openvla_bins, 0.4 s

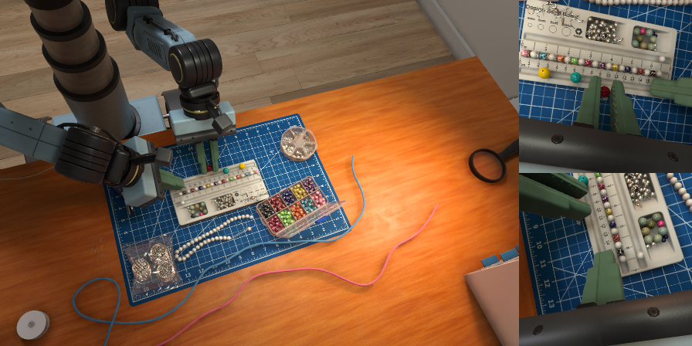R -162 20 736, 46 22 86, 28 89 -37, 0. L -100 -14 746, 3 80 60, -95 21 -24, 12. Camera 717, 12 -42 -90

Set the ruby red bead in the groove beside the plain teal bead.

128 128 128 128 128 128 1 130 137 133 127 130 131 19
